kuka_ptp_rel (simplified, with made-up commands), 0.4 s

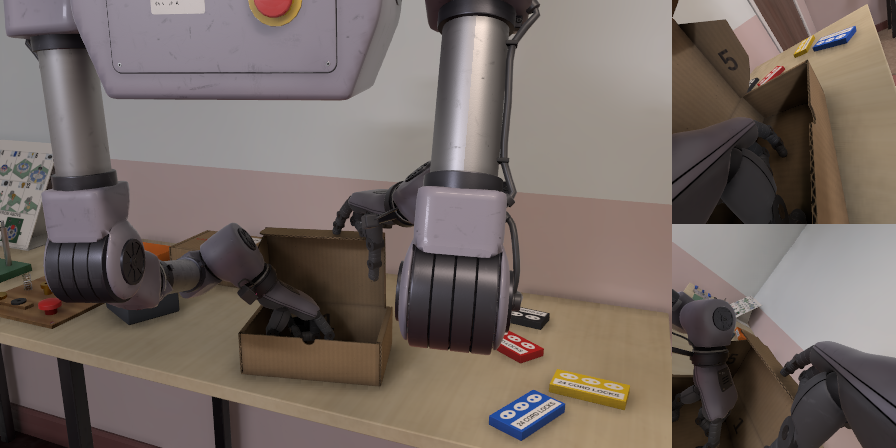R joints -30 -2 120 -130 47 118, 339 -51 212, 35 28 -89, 69 56 45, 69, tips 15 -13 123, 25 98 126, 5 44 74, -11 40 67, -27 38 60. L joints -10 -3 84 -146 60 103, 345 51 12, 0 0 -100, -47 88 0, 42, tips 15 -8 118, 24 -85 119, 5 -44 74, -11 -40 66, -27 -38 59. Torso joints 587. Base. Camera -650 -213 533, 94 19 -27, 19 -98 -1

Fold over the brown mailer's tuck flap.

R: PTP_REL {A1 9.33, A2 0.00, A3 -0.12, A4 -14.11, A5 17.29, A6 10.57}
R: GRIP(64.4)
R: SET_middle({middle_x 0.0, middle_y -1.3, middle_z -0.1})
L: GRIP(42.6)
L: SET_index({index_x -0.1, index_y 1.1, index_z 0.4})
